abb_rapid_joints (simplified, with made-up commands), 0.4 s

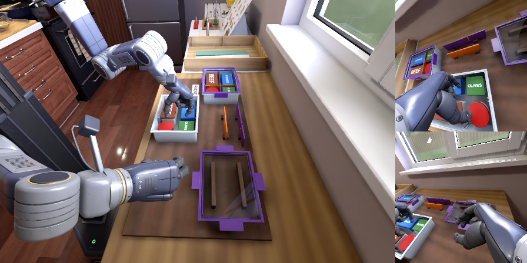R joints 75 4 -47 101 54 -82 -8, 440 -191 146, 0 71 -71, 100 0 0, 20, tips 15 29 125, 23 64 125, 6 64 125, -10 40 66, -22 39 60. L joints -2 19 -33 94 -7 -101 60, 429 59 89, -27 -13 -95, -84 -45 30, 41, tips 15 -8 124, 14 -85 126, 6 -43 74, -10 -40 66, -22 -39 60. Torso joints 731. Base. Camera 529 -445 513, -4 70 -71, 100 3 -3
T_ROB_R: MoveAbsJ [74.6,3.8,-47.5,101.4,54.4,-81.7,-7.7], v10, fine, tool0;
T_ROB_R: g_MoveTo 19.8;
T_ROB_R: Set_thumb [14.8,29.4,124.6];
T_ROB_R: Set_index [23.5,64.2,125.1];
T_ROB_R: Set_middle [6.1,64.2,125.2];
T_ROB_R: Set_ring [-9.8,39.8,66.2];
T_ROB_R: Set_little [-21.7,39.2,59.9];
T_ROB_L: MoveAbsJ [-1.6,19.2,-33.2,93.8,-7.2,-101.4,60.4], v10, fine, tool0;
T_ROB_L: g_MoveTo 41.0;
T_ROB_L: Set_thumb [14.8,-8.4,124.4];
T_ROB_L: Set_index [14.5,-85.5,125.5];
T_ROB_L: Set_middle [6.1,-43.3,73.7];
T_ROB_L: Set_ring [-9.9,-40.3,66.1];
T_ROB_L: Set_little [-21.6,-39.3,59.6];
Set_torso [730.8];
Set_base [0.0,0.0,0.0];

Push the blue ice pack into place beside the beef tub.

T_ROB_R: Set_thumb [14.5,29.5,124.1];
T_ROB_R: Set_index [23.6,64.6,125.2];
T_ROB_R: Set_middle [6.0,64.4,125.3];
T_ROB_R: Set_ring [-9.9,39.8,66.5];
T_ROB_R: Set_little [-21.5,39.2,60.0];
T_ROB_L: MoveAbsJ [8.0,16.8,-33.3,98.6,-7.8,-101.6,34.8], v200, fine, tool0;
T_ROB_L: g_MoveTo 41.1;
T_ROB_L: Set_thumb [14.8,-8.5,124.4];
T_ROB_L: Set_index [15.0,-84.8,125.4];
T_ROB_L: Set_middle [6.1,-43.2,73.4];
T_ROB_L: Set_ring [-9.9,-40.3,65.4];
T_ROB_L: Set_little [-21.4,-39.4,59.7];
Set_base [0.1,0.0,0.0];
